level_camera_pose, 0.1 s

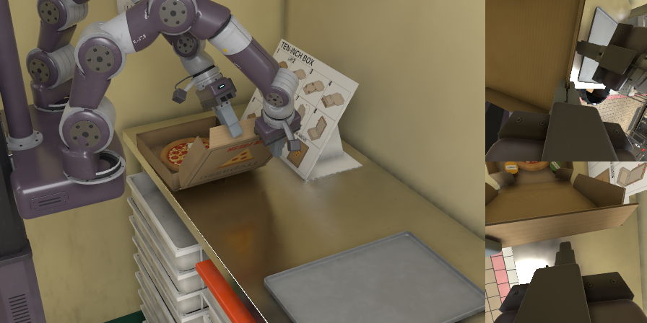R 75 695 1281, 0 89 45, 86 -23 46, 0. L -22 642 1273, 44 85 -27, 42 -46 -78, 6. Base. Camera 1788, 0 49 87, 100 0 0
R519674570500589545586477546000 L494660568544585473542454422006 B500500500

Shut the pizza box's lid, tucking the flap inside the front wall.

R516670581498584554585473545000 L490653577547583470541449424000
